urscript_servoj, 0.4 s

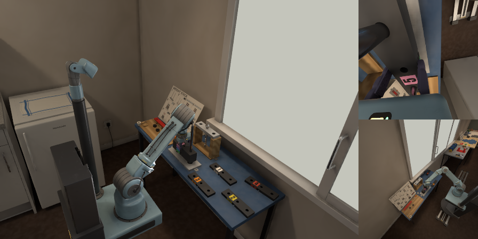R joints -3 48 40 98 -54 57 -45, 531 257 101, 0 0 -100, -100 0 0, 55. Torso joints 447. Base. Camera -249 -862 1108, 48 72 -50, 84 -54 3
servoj([-0.0492, 0.8449, 0.6948, 1.7121, -0.9512, 0.9895, -0.7814])
rq_move(61)
set_torso([0.447])
set_base([0.000, 0.000, 0.0000])

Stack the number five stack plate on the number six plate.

servoj([-0.0511, 0.8387, 0.6922, 1.7334, -0.9522, 0.9701, -0.7608])
rq_move(25)
set_base([0.000, 0.000, 0.0001])
